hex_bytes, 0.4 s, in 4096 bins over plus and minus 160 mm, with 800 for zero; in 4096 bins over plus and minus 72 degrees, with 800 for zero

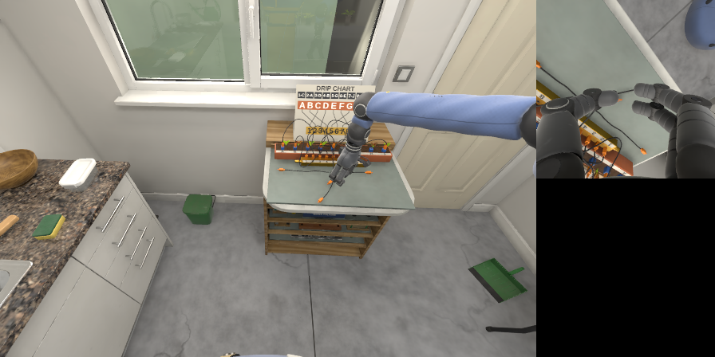R 329 754 704, 0 100 1, -74 1 -67, 21, tips 0 -22 159, 15 21 160, -15 21 160. Base. Camera 1713, 0 73 68, 100 0 0

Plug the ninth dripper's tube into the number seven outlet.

75C9C481E8048013C5DC7800800800800800800800800800800800800
